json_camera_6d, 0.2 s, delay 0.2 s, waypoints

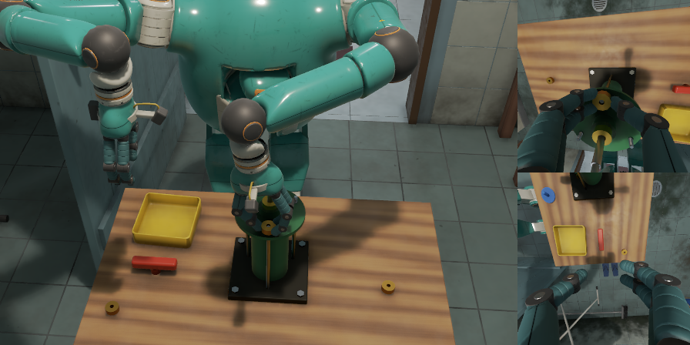R -230 -13 1123, 0 74 67, -9 67 -74, 46, tips 0 -32 146, 12 31 147, -12 31 147. L 14 94 1157, 16 75 65, -97 2 22, 15, tips 0 16 145, 12 -16 146, -12 -16 145. Base. Camera 1049, -1 -74 -67
{"right": {"position": [-0.230, -0.013, 1.123], "rotation": [0.996, 0.057, -0.066, -0.087, 0.667, -0.740], "gripper": 0.046, "thumb": [0.000, -0.032, 0.146], "index": [0.012, 0.031, 0.147], "middle": [-0.012, 0.031, 0.147]}, "left": {"position": [0.014, 0.094, 1.157], "rotation": [-0.153, 0.666, -0.730, -0.975, 0.019, 0.221], "gripper": 0.015, "thumb": [0.000, 0.016, 0.145], "index": [0.012, -0.016, 0.146], "middle": [-0.012, -0.016, 0.145]}, "base": [0.000, 0.000, 0.000]}

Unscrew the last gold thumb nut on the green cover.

{"right": {"position": [-0.230, -0.012, 1.123], "rotation": [0.996, 0.057, -0.066, -0.087, 0.667, -0.740], "gripper": 0.046, "thumb": [0.000, -0.032, 0.146], "index": [0.012, 0.032, 0.146], "middle": [-0.012, 0.031, 0.147]}, "left": {"position": [0.016, 0.096, 1.155], "rotation": [0.724, 0.461, -0.513, -0.680, 0.602, -0.419], "gripper": 0.001, "thumb": [0.000, -0.006, 0.134], "index": [0.012, 0.002, 0.139], "middle": [-0.012, 0.000, 0.140]}, "base": [0.000, 0.000, 0.000]}
